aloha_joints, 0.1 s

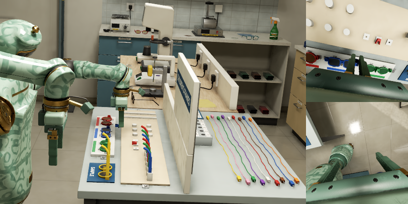R joints 34 139 -12 131 164 -91 45, 286 -379 227, 0 0 -100, 0 -100 0, 110. L joints 93 68 -79 109 127 -114 79, 466 349 68, 3 -2 -100, 0 -100 2, 12. Torso joints 289. Base. Camera 440 -1661 751, 7 96 -28, 100 -6 6
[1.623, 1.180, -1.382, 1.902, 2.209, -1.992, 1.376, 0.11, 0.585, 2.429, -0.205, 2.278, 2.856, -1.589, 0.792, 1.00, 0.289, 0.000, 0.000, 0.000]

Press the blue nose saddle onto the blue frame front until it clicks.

[1.599, 1.293, -1.373, 1.934, 2.214, -1.991, 1.297, 0.00, 0.585, 2.429, -0.204, 2.278, 2.855, -1.588, 0.793, 1.00, 0.289, 0.000, 0.000, 0.000]
